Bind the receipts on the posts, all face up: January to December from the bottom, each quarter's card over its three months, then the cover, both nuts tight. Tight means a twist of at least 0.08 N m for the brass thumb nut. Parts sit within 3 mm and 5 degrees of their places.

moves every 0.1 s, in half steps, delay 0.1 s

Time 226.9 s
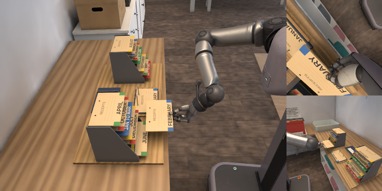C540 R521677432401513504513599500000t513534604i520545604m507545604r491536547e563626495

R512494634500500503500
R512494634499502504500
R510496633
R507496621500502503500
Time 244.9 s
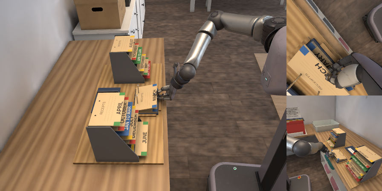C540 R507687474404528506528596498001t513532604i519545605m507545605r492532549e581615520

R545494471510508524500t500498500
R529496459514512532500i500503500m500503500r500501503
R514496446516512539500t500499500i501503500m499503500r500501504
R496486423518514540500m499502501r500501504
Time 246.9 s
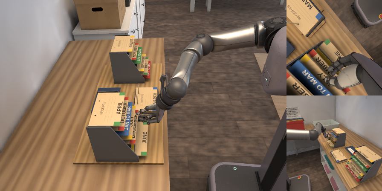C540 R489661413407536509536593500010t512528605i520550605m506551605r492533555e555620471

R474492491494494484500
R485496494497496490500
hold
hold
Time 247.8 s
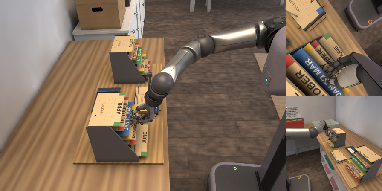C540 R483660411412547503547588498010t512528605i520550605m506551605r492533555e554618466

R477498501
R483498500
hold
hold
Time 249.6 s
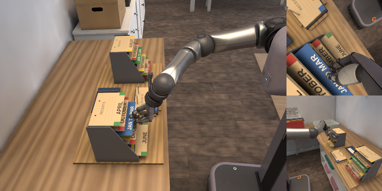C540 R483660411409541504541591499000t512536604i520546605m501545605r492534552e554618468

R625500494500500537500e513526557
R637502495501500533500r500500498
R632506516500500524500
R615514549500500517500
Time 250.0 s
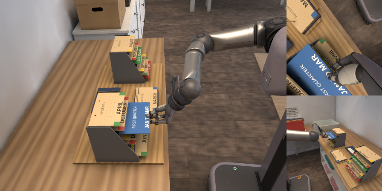C540 R500660411403522504522597499000t512536604i519546605m501544604r492534549e556622477

R590524584499500512500t501521490i498488495m503491495r500501499
R565532611500500507500
R546536624501500506500
R534538631m500492496r499501499
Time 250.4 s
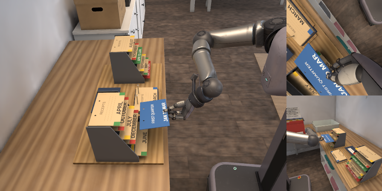C540 R515662419401515503515599499000t513536604i520545605m504543604r492534548e560624490

R528540631502502504500
R525540634
R522538634500502503500
R519536634500500503500
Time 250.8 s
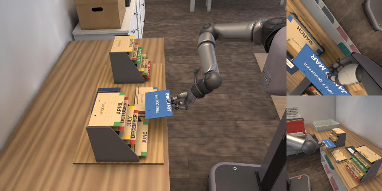C540 R520669442401512504512599499000t513535604i520545605m506544605r491535547e571624508

R516530628500500503500
R511524614
R508514595
R503510574
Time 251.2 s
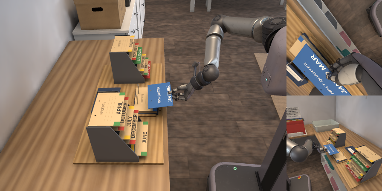C540 R523674463401511504511599499000t513535604i520545605m506544605r491535547e588621523

R503506551
Ri497490496r500501500
hold
hold
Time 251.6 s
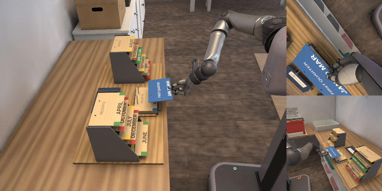C540 R523675473401510504510599499000t513535604i520545605m506544605r491535547e596618528

hold
Rr500498501
hold
Rr500498501
Rr500498501
Rr501498501
Rr501498501
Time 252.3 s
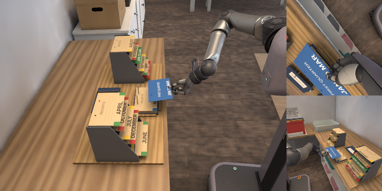C540 R523676474401511504510599499000t513535604i519545605m506544605r491533549e596618528

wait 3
R476492500509506509500
R451488499517512517500
R431490500517512517500e448522470
R427498499e454518472
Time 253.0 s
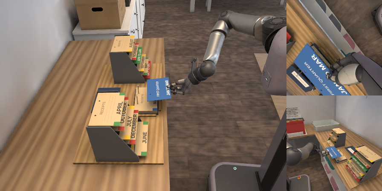C540 R521675474401509505509600501000t513535604i519545605m506544605r492532549e594619527

R436502500e466510478
R447504501
R463506500
R474508498
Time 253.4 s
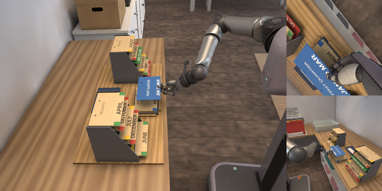C540 R510675474401502510503600507000t513535604i519545605m506544605r492532549e587621522

R486508499
R494510498
R498510499
R501510498
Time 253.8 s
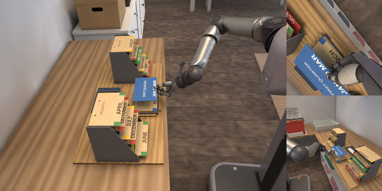C540 R506676474401502510502600507000t513535604i519545605m506544605r492532549e585621521

hold
R501504498
hold
hold
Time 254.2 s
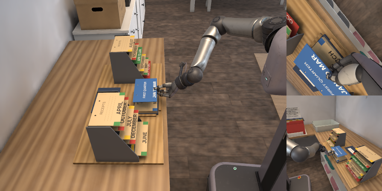C540 R506678474401502510502600507000t513535604i519545605m506544605r492532549e585622521

hold
R501508498500500493500
R500516497501500486500
R498524499500500480500
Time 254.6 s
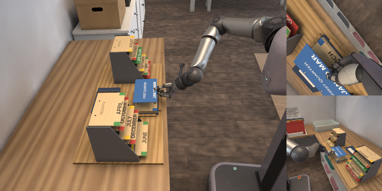C540 R506678474401503510504600507000t513535604i519545605m506544605r492532549e585622521

R498528499499500477500
R498530499499500477500
R498528499498500479500
R497520498499500484500
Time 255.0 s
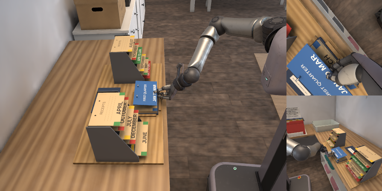C540 R506683474402515510516598507000t513536604i519545605m506544605r492532549e583622520

hold
hold
hold
hold
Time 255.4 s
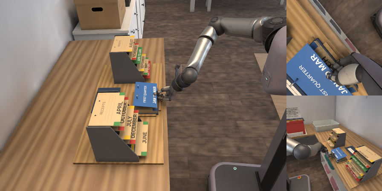C540 R506686474403520510521598506000t513536604i519545605m506545605r492532549e582621519

R504498498t501516493i499492497m499493497
R511496498t500506498i500497499m500498499
R526494494t500499500i500501500m500501500
R543492489t500498500i500502500m500502500
R552490469501496508500t500497500i500503500m500503500
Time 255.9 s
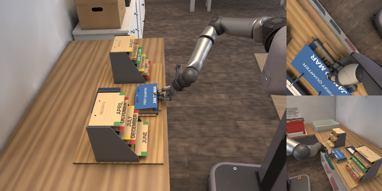C540 R507685474403520510521598506000t513534605i519546606m506546606r492532549e582621519

R547488445503492517500t500496500i500504500m500504500
R521476416505490521500t500495500i500503500r500501503
R493460397506492519500r500501504
R469444386507494515500m499501500r500501504
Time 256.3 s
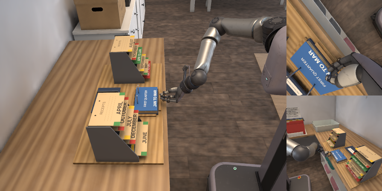C540 R514683468401514507515599508007t513530604i519550606m506550606r492532550e583623519

R454434386506496509500r500501503
R449428387506498505500t500499500i501500500
R446426390e427488413
R444424390502500497500r500500501e432484409
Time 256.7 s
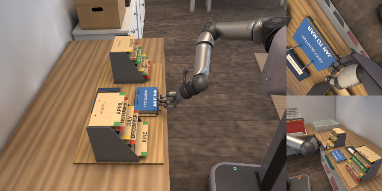C540 R508674450400507505508599512009t513528604i519551605m505551606r492533554e571623508

R442424392500500493500
R440422392498502486500
R437424396494502481500
R434426400488502472500
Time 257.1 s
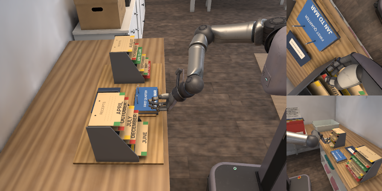C540 R499662433401510506511599513010t512528604i520551606m505551606r492533555e561620493

R432432409484502464500
R432442424482502460500
R432452436483502458500
R438464456485502462500
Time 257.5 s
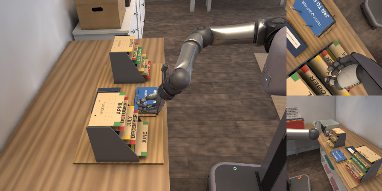C540 R488652418404528506528596506010t512528604i520551606m505551606r492533555e555614477

R446476469488500469500
R458486482490500476500
R471492489494500484500
R484494496497500490500
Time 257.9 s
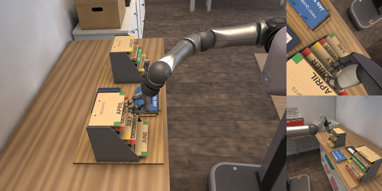C540 R479648412411546504546589499010t512528604i520551606m505551606r492533555e553611464

hold
hold
R500498500
hold
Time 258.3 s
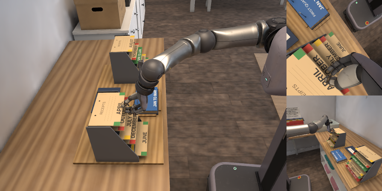C540 R477648411414550503550587498010t512528604i520551606m505551606r492533555e553610461

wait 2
R496498499
R487498501
R480498500
R477498501
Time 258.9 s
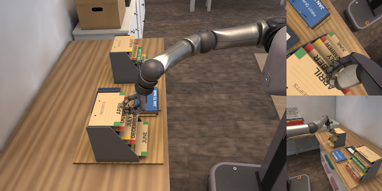C540 R476648412413550503550587498010t512528604i520551606m505551606r492533555e553610460

hold
hold
R498498499
hold
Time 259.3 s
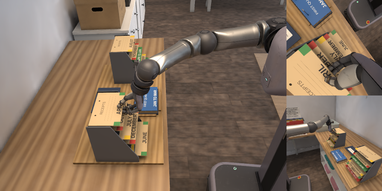C540 R473648412413550503550587498010t512528604i520551606m505551606r492533555e553609457

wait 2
Rt500505500i500494500m500494500
hold
Rt500505500i500494500m500494500
Rt500501499i499497499m500499499
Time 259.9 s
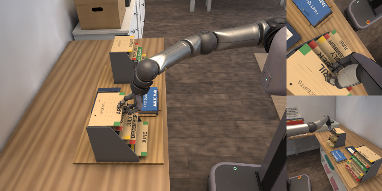C540 R473648412413550503550587498004t512530605i521547606m505547606r492533555e553609456

Rt501510496i498495497m500496497r500501499
Rt502518492i497492496m499492495r500500498
Rt503523490i498490495m499490494r500500497
Rt503521491
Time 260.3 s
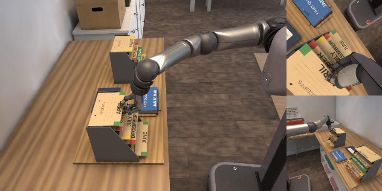C540 R473648412413550503550587498001t512532604i519545605m505545605r492534554e553609456

Ri498489496r500500498
Rr500500498
R507498500500500503500r500500498
R518500498500500507500
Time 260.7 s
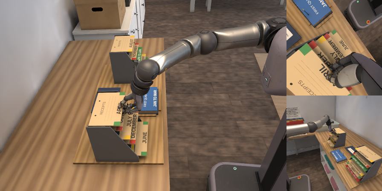C540 R473648412413550503550587498000t512533604i521545605m504545605r492534551e553609456

R534500497501500513500m500490495r500500498
R552500496502500521500
R571500497502500528500e502520576
R591500494503500537500r500501499
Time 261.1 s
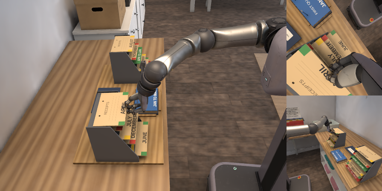C540 R478648411410543504543590499000t512533604i520545605m505545605r492534549e553610463

R610502495501500540500
R626500492500500537500
R634506503501500530500r499501499
R632514521499500522500
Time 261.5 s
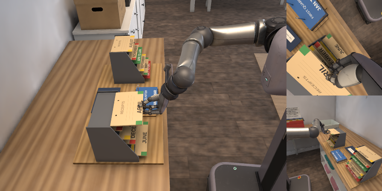C540 R494647411403523504523597499000t512533604i520544605m505544605r492535548e554613475

R618526548501500516500
R599538574
R580548595501500506500
R562556606
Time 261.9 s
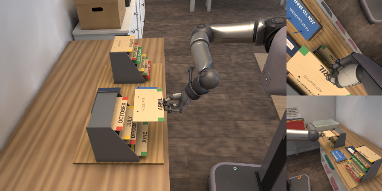C540 R512651419401515504515599499000t512533604i520544605m505544605r491535547e557615485

R547560613500500503500
R536562617500500503500
R529564617500500503500
R525564619500500503500
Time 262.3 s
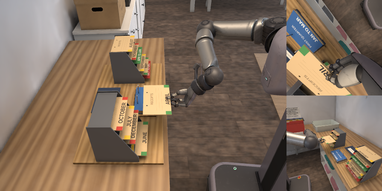C540 R519660435401513504513599499000t512533604i520544605m505544605r491535547e565618502

R519560620500502503500
R517558623500502503500e604508588
R515548619
R510538609i497491496m499492496r500501499
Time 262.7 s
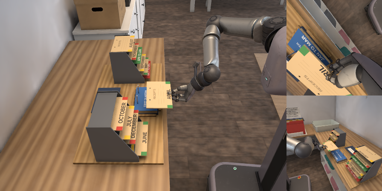C540 R522671457401511504511599499000t512533604i520544605m505544605r491535547e579620517

R508524592502500501500
R503516571
R502510548
hold
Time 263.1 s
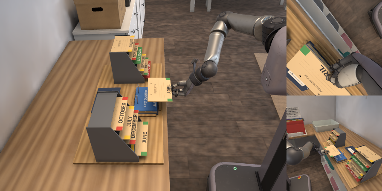C540 R523675471401511504511599499000t512533604i519544605m504544605r491536547e593619526

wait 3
Rr500498501
hold
Rr500498501
Rr500498501
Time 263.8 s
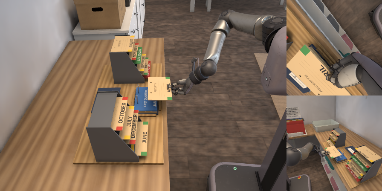C540 R523676474401511505511599499000t512533604i519544605m504544605r491535547e596618528

hold
Rr501498501
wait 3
R476490500500502493500
R452484502502504487500
R432486502502506487500
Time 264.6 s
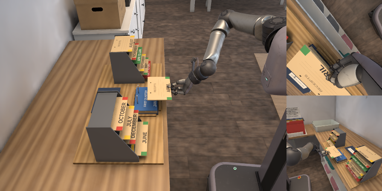C540 R521675474401512505512599500000t512533604i519544605m504544605r492532549e595618528

R427494502
R434500502501502496500
R446504503
R463506500
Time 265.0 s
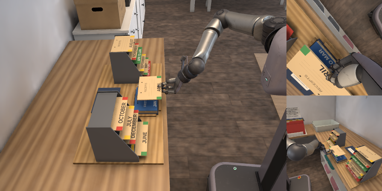C540 R512674474402517507517599500000t512533604i519544605m504544605r492532549e588616524

R476508500
R487508498
R496510499
R500510497
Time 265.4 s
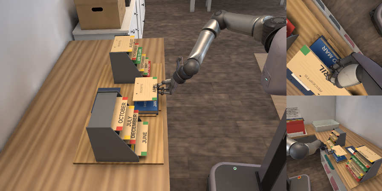C540 R506676474402517507517598500000t512533604i519544605m504544605r492532549e585616522

R501512498
hold
R501506498
hold
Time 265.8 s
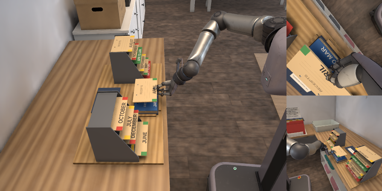C540 R506678474402517507518598500000t512533604i519544605m504544605r492532549e585617522

hold
hold
R500506497500500493500
R500514497499500487500
R498522499500500480500
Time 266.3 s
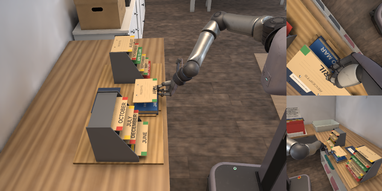C540 R506678474402518507518598500000t512533604i519544605m504544605r492532549e585617522

R498524499498500479500
R498526499499500477500
R497524498498500479500
R498516499499500484500
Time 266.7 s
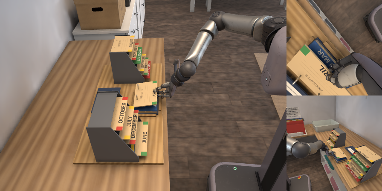C540 R506682474404527507527596500000t512533604i519544605m504544605r492532549e582616520

hold
hold
hold
hold
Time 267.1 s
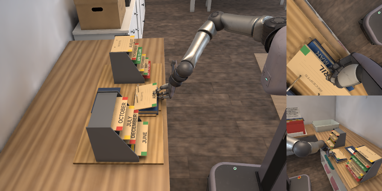C540 R506685474407535507535594499000t512533604i519544605m504544605r492532549e581616519

R504498498t502516494i499493497m500494497
R512496497t501505498i500498499m500498499
R530494497t500499500i500501500m500501500
R544492500500502497500t500498500i500502500m500502500
R554488517498506489500t500497500i500503500m500503500
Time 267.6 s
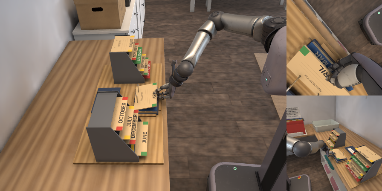C540 R507685474407535507535594499001t512531604i520545605m504545605r492532549e581615520

R551486539497512480500i499503500m500503500
R539488572495516476500i500504500m500503500r500501503
R525492602495518476500m501503500r500501504e560486533
R516496625496518482500i501502500r500501504
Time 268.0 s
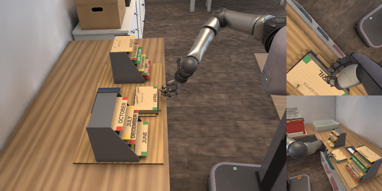C540 R514683478409541510541591497006t512529604i519548605m504548605r492532549e587613524

R511498636498516489500t501499500r500501504
R507500641499512494500
R501502642
R490502643500500500500
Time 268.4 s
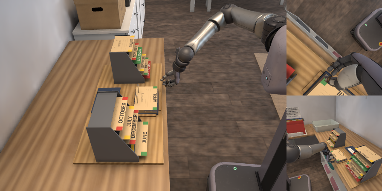C540 R517683500415550518549587490010t513528604i520550605m505551605r492533555e597611529

R479500642500494503500
R462500635502484504500
R448500623501478506500
R439500599501476506500
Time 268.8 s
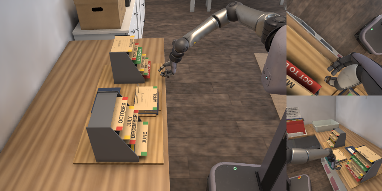C540 R514684523415550516549587491010t513528604i520550605m505551605r492533555e603610531

R437500573501480506500
R444498546502484504500
R456498527
R471496513502494501500
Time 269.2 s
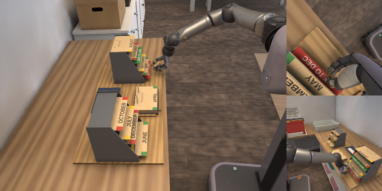C540 R504684536412548506548588496010t513528604i520550605m505551605r492533555e598611529

hold
hold
hold
hold
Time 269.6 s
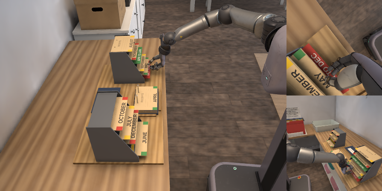C540 R500684538412547504547588498010t513528604i520550605m505551605r492533555e594612528

R492498497
R484498498
R476498500
R474498501
R481498499
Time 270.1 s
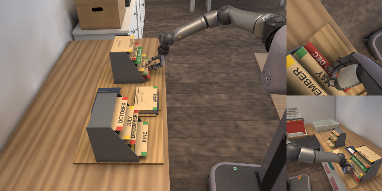C540 R498684538412547504547588498010t513528604i520550605m505551605r492533555e592612527

R490498497
hold
hold
hold
